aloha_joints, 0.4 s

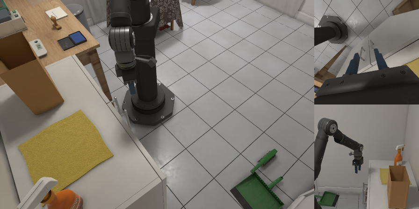R joints -11 40 85 0 55 -99, 564 102 879, -1 0 -100, 94 34 -1, 45. Camera 1087 314 1490, -59 -13 -80, -16 99 -4
[-0.185, 0.702, 1.492, 0.002, 0.955, -1.732, 0.41]

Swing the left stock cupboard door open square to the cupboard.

[-0.120, 0.861, 1.442, 0.002, 0.839, -2.220, 0.41]
